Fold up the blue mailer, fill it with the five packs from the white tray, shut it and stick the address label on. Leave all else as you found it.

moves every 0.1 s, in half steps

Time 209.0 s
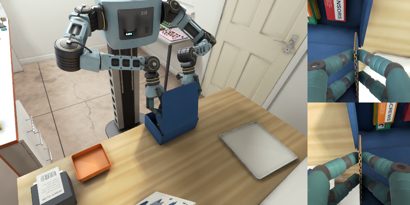C541 R513639390522589460590498544000t519496629i519508629m481509629r481496629e429574392 L558639417526589463579502562000t519502630i519490630m481492630r481504629e583600504

R474544545449500465500 L471546543446502468500
R476550542449500465500 L473550540446502468500
R479552539449500465500 L475554536448500467500
R481556535449500465500 L476558535448500467500
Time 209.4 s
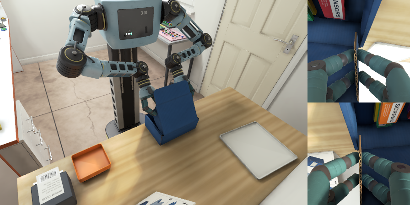C541 R509648397539564434589494546000t519496629i519508629m481509629r481496629e428584395 L554648424543564436580507560000t519502630i519490630m481492630r481505629e581605515

R483556532449498468500e532576531 L477558530449502468500
R489540524464498475500 L483542522462502477500
hold
hold
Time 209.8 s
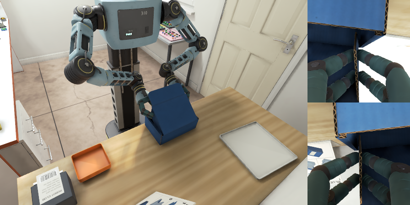C541 R507655400547542422587491548000t519496629i519508629m481508629r481496629e432594399 L551654428550541424581509558000t518502630i519490630m481492630r481505630e577611520

L494504501
hold
R499500502499500502500
Lt500479487i500533477m500534475r500469478
Lt500490494i500517491m500518490r500484491
Lt500501500i500499500m500499500r500501500
